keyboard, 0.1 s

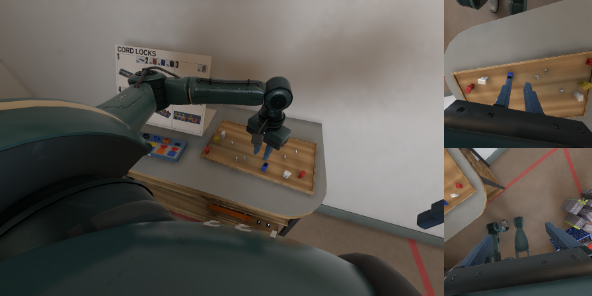R 336 249 51, 0 100 0, 77 0 -64, 110. L 126 423 359, -1 100 -1, -71 0 70, 25. Base. Head 40 48. Camera 1280, 0 74 67, 100 0 0

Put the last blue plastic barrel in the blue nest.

L> d7 f4 s2 q1
